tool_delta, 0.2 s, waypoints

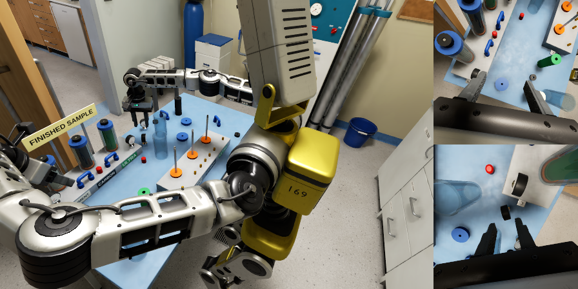R -281 594 787, 1 100 -2, -100 1 -6, 36. L -391 493 389, 15 88 45, 95 0 -31, 72. Base. Camera 717, 5 66 75, 100 -8 0

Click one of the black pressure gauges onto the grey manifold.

R498500531499497496500 L500500500 B500500500
